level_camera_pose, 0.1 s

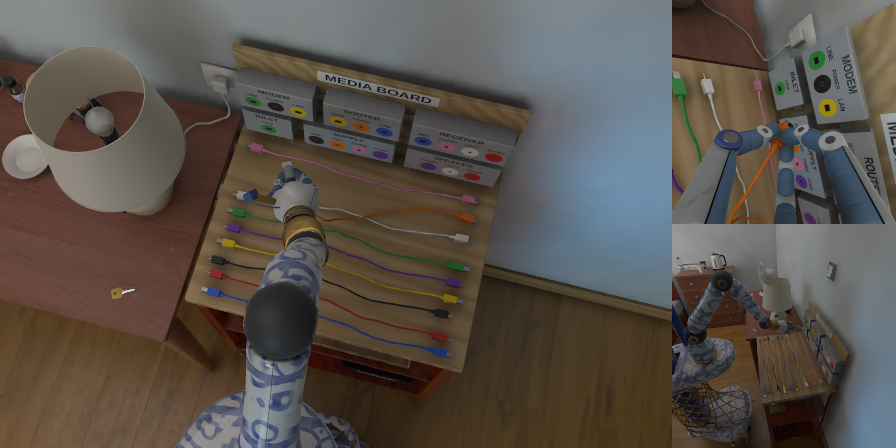R -96 1308 568, -18 54 82, 78 -42 45, 5, tips 0 -13 146, 4 2 141, -10 9 145. Base. Camera 2248, 0 94 33, 100 0 0
R476827392482554582578458545005t500500500i500500500m500500500 B500500500

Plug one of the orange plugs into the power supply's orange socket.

R482830392499549587587457525000t500513493i495497497m514488490
